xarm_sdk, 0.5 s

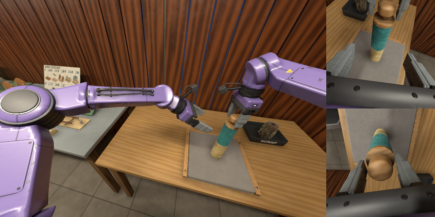R 509 -248 307, 0 0 -100, 99 10 0, 56. L 494 -122 302, 9 -84 -54, -99 -11 0, 94. Base. Camera 136 6 624, 79 11 -61, 13 -99 0
right.set_servo_cartesian([509.0, -248.1, 307.4, 180.0, 0.1, 95.8])
right.set_gripper_position(509)
left.set_servo_cartesian([494.1, -122.0, 301.5, -179.8, -57.3, -83.8])
left.set_gripper_position(848)
base.move(0.0, 0.0, 0.0)

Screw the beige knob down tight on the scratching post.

right.set_servo_cartesian([509.0, -248.3, 307.4, 179.8, 0.0, 157.8])
left.set_gripper_position(850)
